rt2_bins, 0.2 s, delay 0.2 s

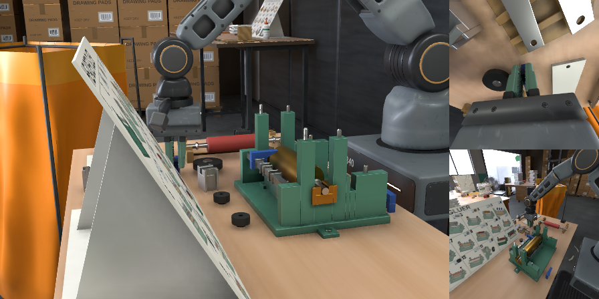R 544 -26 30, 0 -1 -100, 98 -21 1, 9. Base. Camera 675 927 297, -22 -94 -25, -97 23 -3

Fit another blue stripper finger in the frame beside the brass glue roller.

0 125 135 147 128 128 111 255 128 128 128
